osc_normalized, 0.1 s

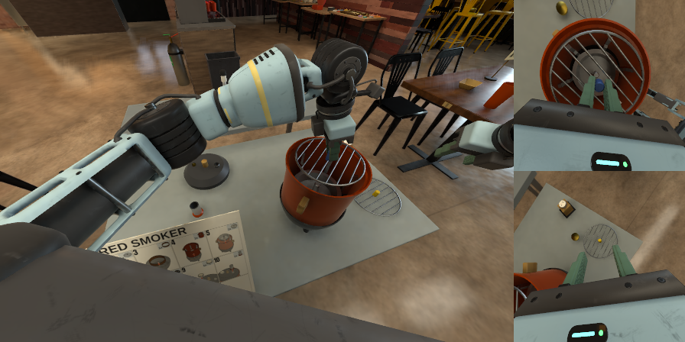R 571 -389 342, 56 -14 -82, -25 -97 0, 47. L 539 -106 326, 5 -28 -96, -98 -21 1, 17. Base. Head 12 49. Camera 181 16 629, 64 14 -75, 21 -98 0

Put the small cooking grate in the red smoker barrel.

[0.000, 0.000, 0.000, 0.000, 0.000, 0.000, 0.14, 0.002, 0.002, -0.069, 0.008, -0.005, 0.000, 1.00, 0.000, 0.000, 0.000, 0.000, 0.000]
